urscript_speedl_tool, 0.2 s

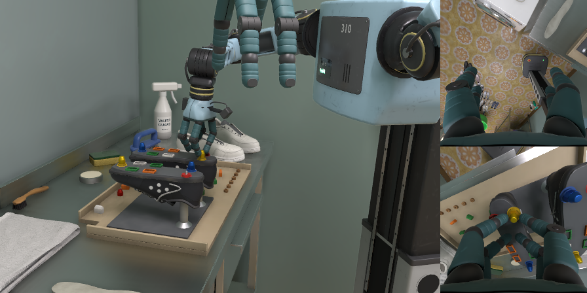R -49 333 1104, -7 100 5, -56 0 -83, 16, tips 19 -16 131, 19 16 131, -19 10 129, -19 -11 129. L 33 52 485, 0 100 0, -23 0 97, 112, tips 19 66 131, 19 -66 131, -19 -66 131, -19 66 131. Base. Camera 1413, 1 28 96, 100 -3 0

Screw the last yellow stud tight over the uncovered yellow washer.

speedl(in_tool([0.004, 0.030, -0.001, -0.20, 0.01, -1.97]), a=5) # right
rq_move(210) # right
set_thumb([0.000, 0.000, 0.000]) # right
set_index([0.000, 0.000, 0.000]) # right
set_middle([0.000, 0.017, 0.005]) # right
set_ring([0.000, -0.015, 0.005]) # right
speedl(in_tool([0.000, 0.000, 0.000, 0.00, 0.00, 0.00]), a=5) # left
rq_move(0) # left
set_thumb([0.000, 0.000, 0.000]) # left
set_index([0.000, 0.000, 0.000]) # left
set_middle([0.000, 0.000, 0.000]) # left
set_ring([0.000, 0.000, 0.000]) # left
set_base([0.000, 0.000, 0.00])
